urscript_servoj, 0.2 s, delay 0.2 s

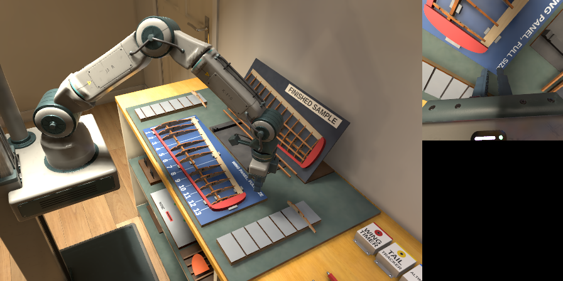R joints 22 48 -26 83 26 54 -8, 528 -369 77, 1 1 -100, 75 66 2, 15. Torso joints 541. Base. Camera 66 -926 801, 37 69 -62, 89 -46 2
servoj([0.3872, 0.8465, -0.4596, 1.4498, 0.4460, 0.9475, -0.1321])
rq_move(221)
set_torso([0.541])
set_base([0.000, 0.000, 0.0000])

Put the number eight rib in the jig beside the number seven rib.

servoj([0.4902, 1.1039, -0.5648, 0.9524, 0.5695, 1.1858, 0.3758])
